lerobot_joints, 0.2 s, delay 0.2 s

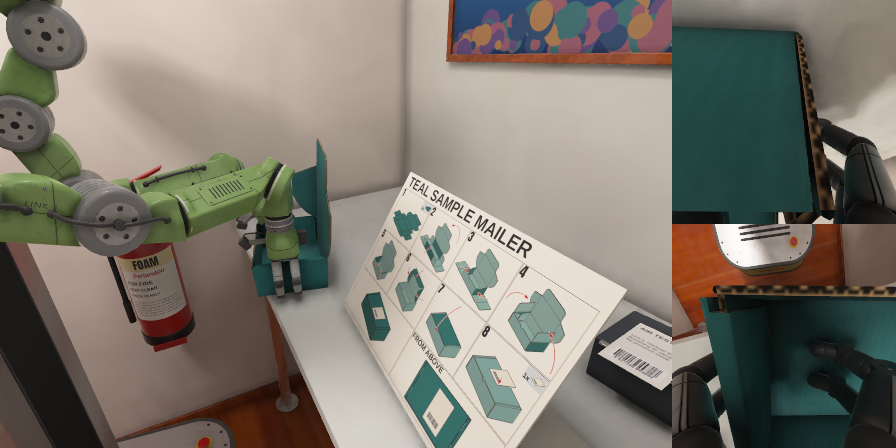R joints -33 -11 60 40 35 -108 -17, 438 37 1, 1 1 -100, 10 100 2, 50, tips 18 -33 132, 18 33 131, -18 33 131, -18 -33 132. L joints 13 -34 40 89 33 -71 -93, 492 239 25, 60 -7 -80, 12 99 0, 21, tips 19 13 131, 18 -23 130, -18 -18 131, -18 14 131. Torso joints 731. Base. Camera 375 -710 490, 22 88 -42, 96 -27 -7
{"right_j1.pos": -32.9, "right_j2.pos": -10.7, "right_j3.pos": 60.2, "right_j4.pos": 40.3, "right_j5.pos": 35.1, "right_j6.pos": -108.0, "right_j7.pos": -17.0, "right_grip.pos": 40, "right_thumb_x.pos": 18.1, "right_thumb_y.pos": -32.5, "right_thumb_z.pos": 131.8, "right_index_x.pos": 18.4, "right_index_y.pos": 33.4, "right_index_z.pos": 131.4, "right_middle_x.pos": -18.4, "right_middle_y.pos": 32.6, "right_middle_z.pos": 131.5, "right_ring_x.pos": -18.4, "right_ring_y.pos": -33.1, "right_ring_z.pos": 131.7, "left_j1.pos": 12.6, "left_j2.pos": -33.6, "left_j3.pos": 40.1, "left_j4.pos": 88.8, "left_j5.pos": 32.9, "left_j6.pos": -71.3, "left_j7.pos": -92.8, "left_grip.pos": 16, "left_thumb_x.pos": 18.8, "left_thumb_y.pos": 13.1, "left_thumb_z.pos": 130.9, "left_index_x.pos": 18.4, "left_index_y.pos": -23.5, "left_index_z.pos": 130.1, "left_middle_x.pos": -18.4, "left_middle_y.pos": -18.3, "left_middle_z.pos": 130.5, "left_ring_x.pos": -18.4, "left_ring_y.pos": 13.9, "left_ring_z.pos": 130.6, "t1.pos": 730.5, "forward.pos": 0.0, "left.pos": 0.0, "turn_left.pos": 0.0}

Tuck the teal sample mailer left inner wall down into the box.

{"right_j1.pos": -33.6, "right_j2.pos": -10.0, "right_j3.pos": 58.7, "right_j4.pos": 39.5, "right_j5.pos": 33.4, "right_j6.pos": -107.3, "right_j7.pos": -17.0, "right_grip.pos": 39, "right_thumb_x.pos": 19.1, "right_thumb_y.pos": -32.5, "right_thumb_z.pos": 131.8, "right_index_x.pos": 18.4, "right_index_y.pos": 32.5, "right_index_z.pos": 135.4, "right_middle_x.pos": -18.4, "right_middle_y.pos": 37.7, "right_middle_z.pos": 133.5, "right_ring_x.pos": -18.4, "right_ring_y.pos": -28.1, "right_ring_z.pos": 129.7, "left_j1.pos": 12.5, "left_j2.pos": -33.6, "left_j3.pos": 40.1, "left_j4.pos": 88.7, "left_j5.pos": 32.9, "left_j6.pos": -71.3, "left_j7.pos": -92.7, "left_grip.pos": 0, "left_thumb_x.pos": 18.8, "left_thumb_y.pos": -3.3, "left_thumb_z.pos": 117.9, "left_index_x.pos": 18.4, "left_index_y.pos": 4.9, "left_index_z.pos": 112.6, "left_middle_x.pos": -18.4, "left_middle_y.pos": 10.0, "left_middle_z.pos": 111.0, "left_ring_x.pos": -18.4, "left_ring_y.pos": -15.1, "left_ring_z.pos": 109.2, "t1.pos": 729.8, "forward.pos": 0.0, "left.pos": -0.1, "turn_left.pos": 0.0}
